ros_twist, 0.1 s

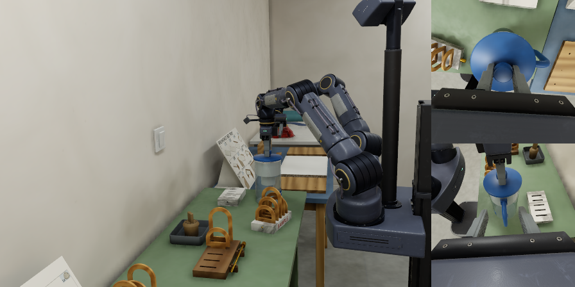R 470 -348 270, -9 81 -58, 99 11 0, 56. L 454 -193 220, 0 0 -100, 11 -99 0, 32. Base. Camera -6 1495 628, 38 -91 -20, -93 -37 -5

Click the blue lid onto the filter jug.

right_twist: {linear: {x: 0.000, y: 0.000, z: 0.000}, angular: {x: 0.00, y: 0.00, z: 0.00}}
right_gripper: {position: 0.056}
left_twist: {linear: {x: -0.001, y: -0.003, z: -0.034}, angular: {x: 0.00, y: 0.00, z: 0.00}}
left_gripper: {position: 0.000}
cmd_vel: {linear: {x: 0.000, y: 0.000}, angular: {z: 0.00}}
